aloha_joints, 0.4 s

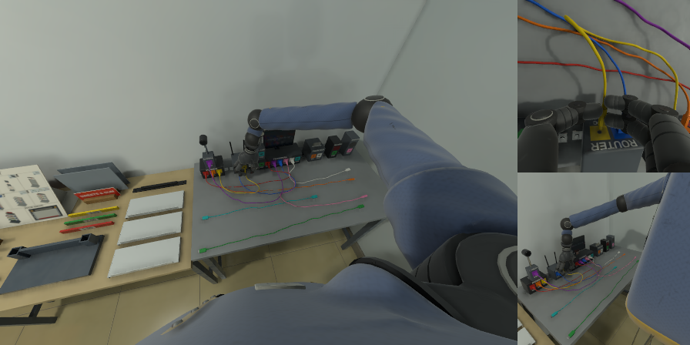R joints 77 31 -99 91 -64 -6 54, 782 -77 831, 2 20 -98, -6 98 20, 1, tips 0 -13 158, 15 9 160, -15 12 160. Torso joints 807. Base. Head -12 50. Camera 133 -22 1618, 62 -13 -77, -21 -98 0
[1.352, 0.549, -1.720, 1.595, -1.124, -0.107, 0.951, 0.01, 0.000, -0.013, 0.158, 0.015, 0.009, 0.160, -0.015, 0.012, 0.160, 0.807, 0.000, 0.000, 0.000, -0.210, 0.874]

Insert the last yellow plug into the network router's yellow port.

[1.349, 0.541, -1.718, 1.570, -1.129, -0.084, 0.939, 0.00, 0.000, 0.006, 0.145, 0.015, -0.007, 0.150, -0.015, -0.005, 0.150, 0.807, 0.000, 0.000, 0.000, -0.210, 0.874]
